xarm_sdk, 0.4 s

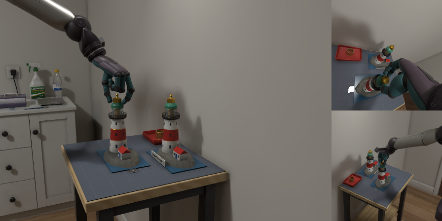R 613 38 185, -2 1 -100, 88 -48 -2, 30, tips 15 24 124, 24 69 125, 7 70 125, -10 40 66, -22 40 58. Base. Camera 470 -853 346, 31 92 -22, 95 -32 1
arm.set_servo_cartesian([613.0, 38.2, 184.6, -178.7, 0.2, 61.6])
arm.set_gripper_position(270)
arm.move_thumb(14.6, 24.0, 124.3)
arm.move_index(23.7, 69.3, 125.0)
arm.move_middle(6.6, 69.7, 125.0)
arm.move_ring(-9.8, 40.1, 65.9)
arm.move_little(-21.8, 40.0, 58.1)
base.move(0.0, 0.0, 0.0)

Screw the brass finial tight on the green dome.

arm.set_servo_cartesian([614.1, 38.9, 188.2, -180.0, 0.0, 100.5])
arm.set_gripper_position(272)
arm.move_thumb(14.8, 24.1, 124.3)
arm.move_index(23.6, 69.9, 124.7)
arm.move_middle(6.6, 69.6, 125.0)
arm.move_ring(-9.8, 40.1, 66.2)
arm.move_little(-20.9, 39.0, 59.5)
base.move(-0.1, 0.0, 0.0)
